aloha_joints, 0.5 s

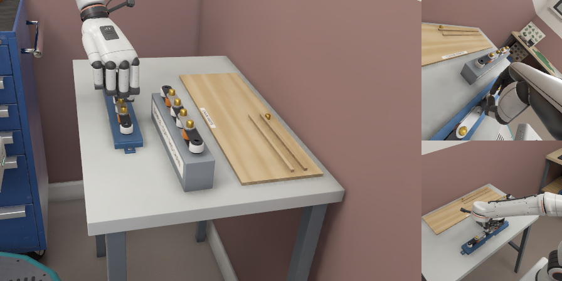R joints -28 -4 120 -64 88 86, 480 71 906, 0 0 -100, 34 -94 0, 0, tips 24 52 154, 26 79 157, 9 62 105, -14 58 94, -30 56 84. Torso joints 364. Base. Camera 373 -928 1392, 28 81 -51, 96 -28 8
[-0.489, -0.068, 2.088, -1.121, 1.542, 1.505, 0.00, 0.024, 0.052, 0.154, 0.026, 0.079, 0.157, 0.009, 0.062, 0.105, -0.014, 0.058, 0.094, -0.030, 0.056, 0.084, 0.364, 0.000, 0.000, 0.000]

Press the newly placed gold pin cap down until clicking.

[-0.490, -0.076, 2.074, -1.125, 1.568, 1.479, 0.00, 0.025, 0.054, 0.153, 0.027, 0.076, 0.155, 0.009, 0.062, 0.099, -0.014, 0.058, 0.089, -0.030, 0.056, 0.080, 0.363, 0.000, 0.000, 0.000]
